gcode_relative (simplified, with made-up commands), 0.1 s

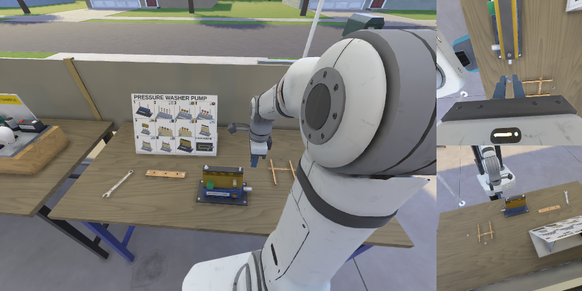R 411 -73 223, 0 -1 -100, 97 -25 0, 15. Base. Camera 5 135 703, 73 -13 -67, -18 -98 0

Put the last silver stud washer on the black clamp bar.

G91 G1 X4.7 Y12.2 Z-1.7 A0.0 B0.0 C0.0 S9.6
